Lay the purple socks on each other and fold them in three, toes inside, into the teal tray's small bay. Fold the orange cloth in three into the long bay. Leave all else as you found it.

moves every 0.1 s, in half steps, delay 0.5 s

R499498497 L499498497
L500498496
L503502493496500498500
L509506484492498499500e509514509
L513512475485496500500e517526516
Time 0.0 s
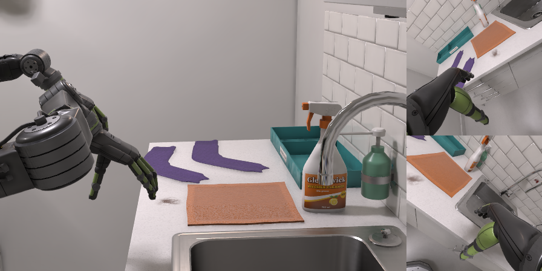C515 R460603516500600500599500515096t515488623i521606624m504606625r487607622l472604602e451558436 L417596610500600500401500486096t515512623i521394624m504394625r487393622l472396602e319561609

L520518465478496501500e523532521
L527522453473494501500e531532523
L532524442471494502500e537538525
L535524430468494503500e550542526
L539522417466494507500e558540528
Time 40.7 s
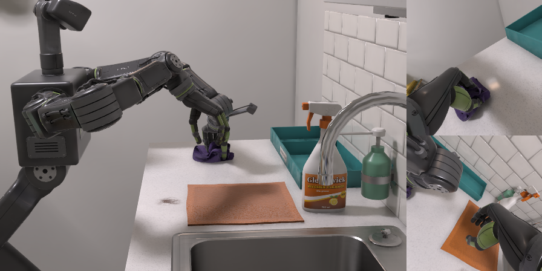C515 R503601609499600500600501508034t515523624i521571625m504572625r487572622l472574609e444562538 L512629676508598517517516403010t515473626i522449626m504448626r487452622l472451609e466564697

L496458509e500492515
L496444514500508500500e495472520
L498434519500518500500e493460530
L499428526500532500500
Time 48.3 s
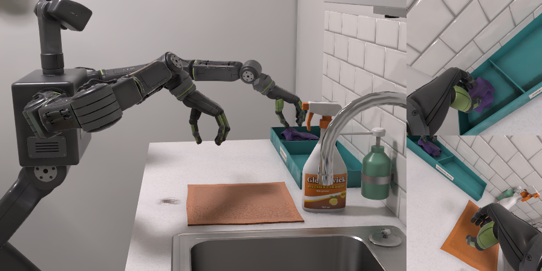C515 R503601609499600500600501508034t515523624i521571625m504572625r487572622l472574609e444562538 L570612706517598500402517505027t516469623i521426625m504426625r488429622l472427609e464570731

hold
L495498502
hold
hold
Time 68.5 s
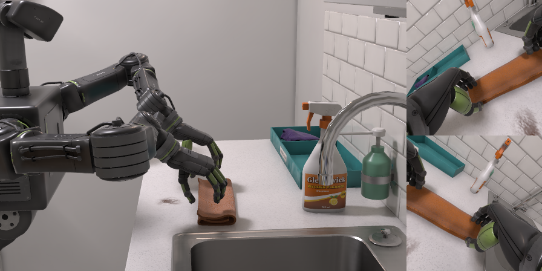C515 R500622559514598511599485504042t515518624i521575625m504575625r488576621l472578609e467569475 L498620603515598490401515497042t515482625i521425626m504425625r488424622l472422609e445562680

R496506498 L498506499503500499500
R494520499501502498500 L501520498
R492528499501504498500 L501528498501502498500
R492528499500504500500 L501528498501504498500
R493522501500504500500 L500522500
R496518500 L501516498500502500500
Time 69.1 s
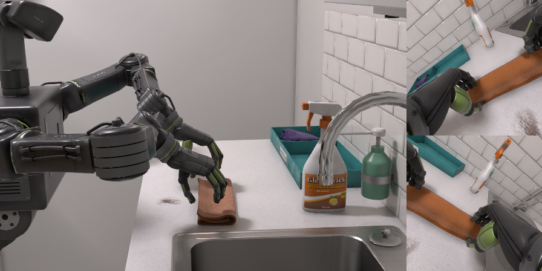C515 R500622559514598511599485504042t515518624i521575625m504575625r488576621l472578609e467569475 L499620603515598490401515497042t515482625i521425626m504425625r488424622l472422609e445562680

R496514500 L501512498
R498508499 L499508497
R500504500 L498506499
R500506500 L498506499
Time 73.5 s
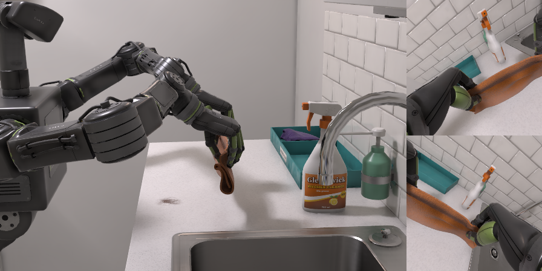C515 R515598559516598512598484507005t518532625i521552626m504552626r487548622l472549610e465560476 L512596604517598490402516493002t516466625i523449626m504449626r487453621l472451609e445553676

L498500499
hold
hold
hold
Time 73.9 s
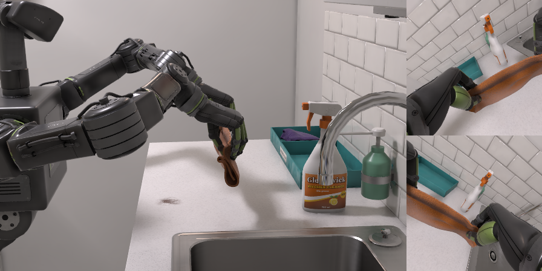C515 R517595560516598512598483508005t518532625i521552626m504552626r487548622l472549610e465559476 L513593604517598491402517491002t516466625i523449626m504449626r487453621l472451609e444551675

hold
hold
hold
hold
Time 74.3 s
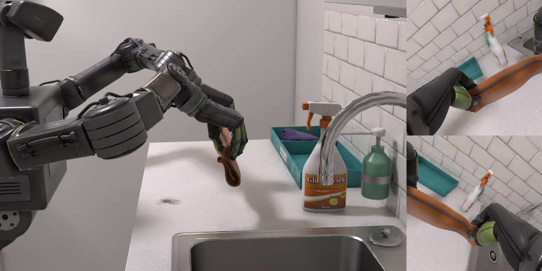C515 R517595559516598512598483508005t518532625i521552626m504552626r487548622l472549610e465559476 L513593604518598491402517491002t516466625i523449626m504449626r487453621l472451609e444551675

hold
hold
hold
B500502500
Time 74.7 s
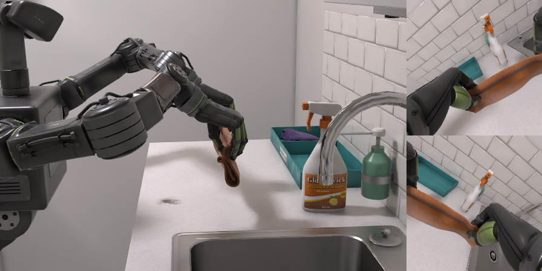C515 R516595559516598512598483508005t518532625i521552626m504552626r487548622l472549610e465559476 L513593604518598491402517491002t516466625i523449626m504449626r487453621l472451609e444551675

B502510500
B504522500
B506534500
B508544500
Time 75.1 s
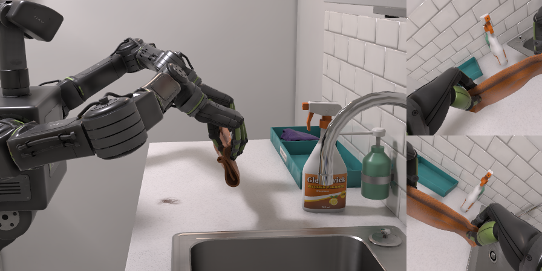C515 R517595559516598512598483508005t518532625i521552626m504552626r487548622l472549610e465559476 L513593604518598491402517491002t516466625i523449626m504449626r487453621l472451609e444551675

B509552500
B510556500
B510557500
B510556500
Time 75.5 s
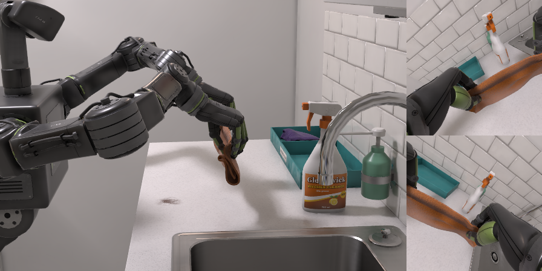C515 R517595564516598513598483507005t518532625i521552626m504552626r487548622l472549610e465559481 L513593609518598491402517492002t516466625i523449626m504449626r487453621l472451609e445551680

B509552500
B508546500
B507537500
B505526500
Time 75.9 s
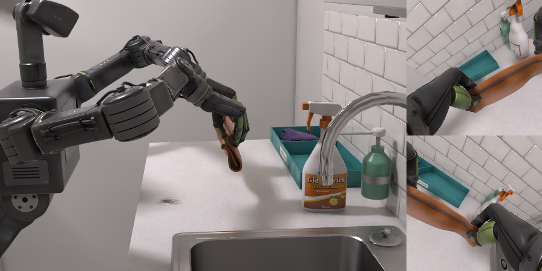C515 R519595590516598512598483508005t518532625i521552626m504552626r487548622l472549610e467559503 L515594634518598491402517491002t516466625i523449626m504449626r487453621l472451609e447551702

B502515500
hold
hold
hold
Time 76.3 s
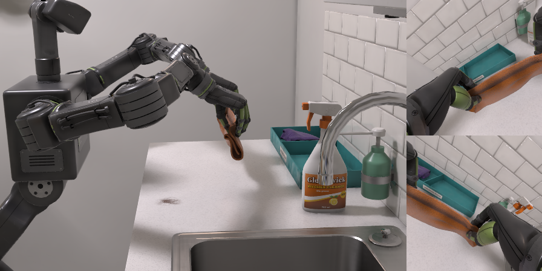C515 R521595613516598512598483508005t518532625i521552626m504552626r487548622l472549610e469559526 L518594657518598490402517491002t516466625i523449626m504449626r487453621l472451609e449551726

hold
hold
hold
hold
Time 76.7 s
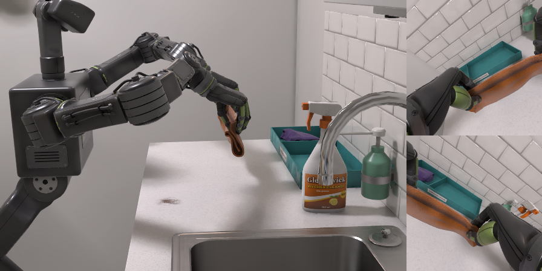C515 R522595617516598512598483508005t518532625i521552626m504552626r487548622l472549610e470559534 L518593662518598491402517491002t516466625i523449626m504449626r487453621l472451609e450550733

hold
hold
hold
R513498501 L513498501
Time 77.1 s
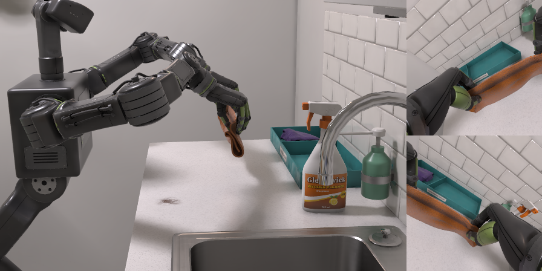C515 R522595617516598512598483508005t518532625i521552626m504552626r487548622l472549610e470559534 L518594661518598491402517491002t516466625i523449626m504449626r487453621l472451609e450551733

R533498504501500498500 L533498504501500498500
R558498506500500496500 L560500507500500496500
R582498508501500494500 L582498508501502494500
R594498511501500494500 L594498509501502494500e529512469
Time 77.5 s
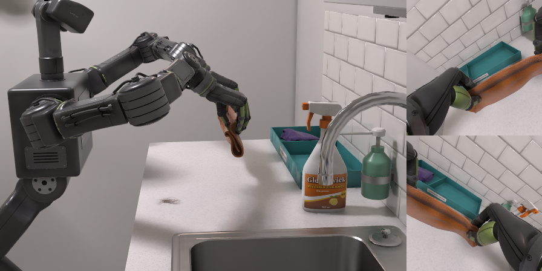C515 R522595617516598512598483508005t518532625i521552626m504552626r487548622l472549610e470559534 L518593661518598491402517491002t516466625i523449626m504449626r487453621l472451609e450551733

R598496511501502494500 L601496510501502494500e532510462
R599496509501502492500 L601496510501500494500e534516458
R599496509501500492500 L601496510500500491500e536520453
R598498511501500492500 L599498509500502491500e540524445
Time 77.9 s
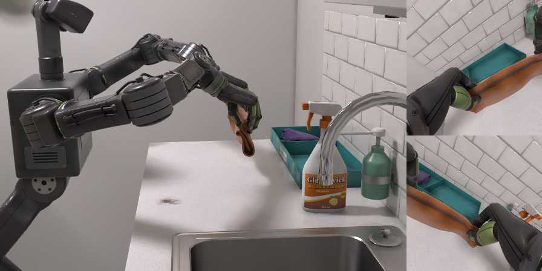C515 R532595618518598512598481508005t518532625i521552626m504552626r487548622l472548610e472560537 L528594663520598491402519492002t516466625i523449626m504449626r487453621l472451609e452552731

R598500511500502489500 L598500511502502490500e538526440
R593510508501502487500 L593510508501500487500e537532438
R583524506502500486500 L583524506500500485500
R571536503502500481500 L571536503502500481500
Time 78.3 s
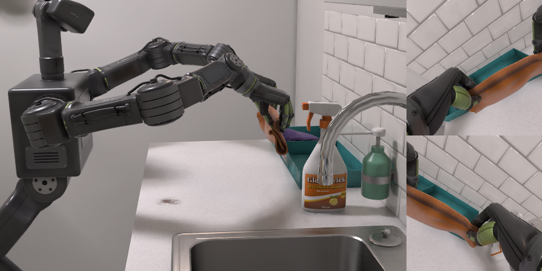C515 R554595621522597512597477507005t518532625i521552626m504552626r487548622l472548610e477562546 L551594665523597491403522493002t516466625i523449626m504449626r487453621l472451609e459555723

R560546503502502481500 L560546503502500481500
R543552502500502485500 L540552503500500485500
R523556502 L523554502
R504556500500500500500 L504554500500500500500
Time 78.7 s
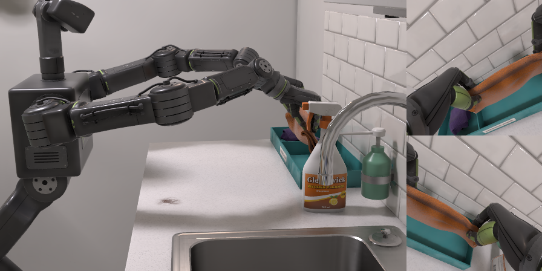C515 R575597623528595512595471506004t518533625i521553626m504552626r487548622l472549610e481565560 L572596667529595492405529494002t516466625i523449626m504449626r487453621l472451609e467560711

R491554500499500506500 L490554498499500506500
R480548500500500511500 L478550499500500511500
R472544499500500515500 L472544499500500515500e500510500
R470538498499500517500 L470538498499500517500
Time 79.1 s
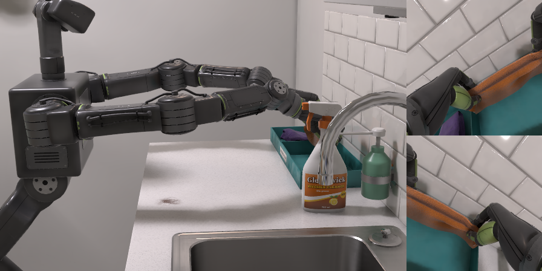C515 R588608624538592513592461506004t518533625i521553626m504552626r487548622l472549610e484573570 L585607668539592492408539494002t516466625i523448626m504449626r487453621l472451609e472570702

R470534498499500517500l500501500 L470530498499500517500
R473524497501500513500t498513495i500493497m500500498r499505500l499505500 L472524499498500514500t500488496i498505498m500500499r500494501l499495501
R477516498500500509500t498500499i500507500m500511500r500513501l498516501 L477516498499500508500t500501499i499491501m500489500r499486501l498487502
R484506497t497492499i500515500m500517500r500516500l500521500 L483508499500500504500t499510499i499488499m500484500r500476502l500482501
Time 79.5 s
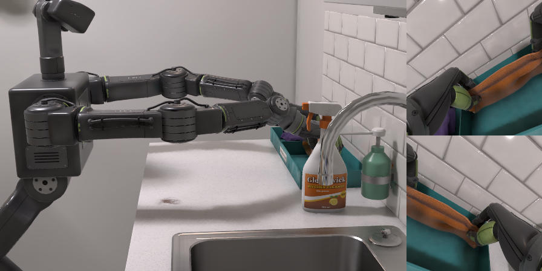C515 R586620624532594512594467506004t518533625i521553626m504552626r487548622l472548610e484579571 L583619668534594492406533494002t516466625i523448626m504449626r487453621l472451609e473577701

R489500500499500502500t497490500i500516499m500515500r500517500 L487500501t499512500i499484500m500487499r500483500l501482499
R492494499t498491500i500513498r500511499 L490494498i499486499m500490500r501490499l502489499
R491488500t500498500i500504499m500502500r500505500l501503499 L492488499t500502500i500494499m500496500r500499499l501496499
R489472500t500499500i500501500m500501500r500504500l501503500 L490472498t500501500i500497499m500496500r500498500l500497500
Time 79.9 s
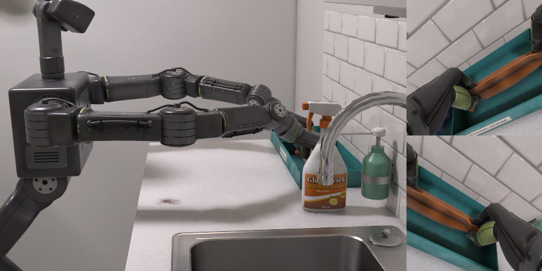C515 R580627623522597512597477506006t518533625i521554627m504554625r487550622l471552610e484581569 L577626667523597491403522494003t516466625i522447626m504447626r487450622l471448609e472577703

R487458499 L489456500i500499500m500498500l500498500
R482446496499498502500t500499500l500502500 L484446502t500501500
R475440493t500495500i500505500m500506500r500505500l500506500 L474442504501498503500t500506500i500494500m500494500r500494500l500494500e492466514
R458440486496500505500t500494500r500505500 L456442506503498508500i500495500e485456524
